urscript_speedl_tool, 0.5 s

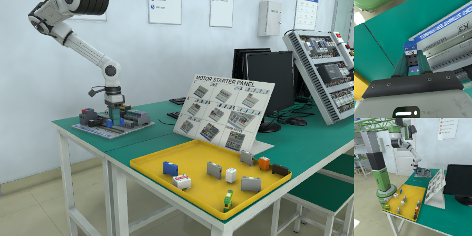R -273 339 1185, 0 100 0, -55 0 84, 27. Base. Camera 418, 0 26 96, 100 0 0

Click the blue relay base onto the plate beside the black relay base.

speedl(in_tool([0.007, 0.240, 0.027, 0.00, 0.00, -0.52]), a=5)
rq_move(252)
set_base([0.000, 0.000, 0.000])
